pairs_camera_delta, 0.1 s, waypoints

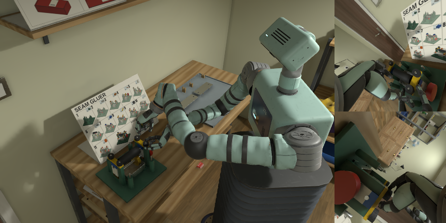R -92 143 1195, -97 17 17, -4 60 -80, 23, tips 13 15 105, 13 63 105, 5 36 63. L -95 85 1143, 0 80 60, 90 -26 35, 21, tips 13 -16 104, 13 -62 105, 5 -37 62. Base. Camera 992, 0 -79 -61

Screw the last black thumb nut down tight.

R: position x=+0 y=+0 z=+0 rotation rx=+0.1 ry=+0.0 rz=+0.0 grip=-1 thumb thumb_x=+0 thumb_y=+0 thumb_z=+0 middle middle_x=+0 middle_y=-1 middle_z=+0 | L: position x=+0 y=+20 z=+20 rotation rx=+0.3 ry=+2.7 rz=+1.8 grip=+1 thumb thumb_x=+0 thumb_y=+0 thumb_z=+0 index index_x=-1 index_y=-1 index_z=+0 middle middle_x=+0 middle_y=+0 middle_z=+0 | base forward=+0 left=+0 turn_left=+0.0
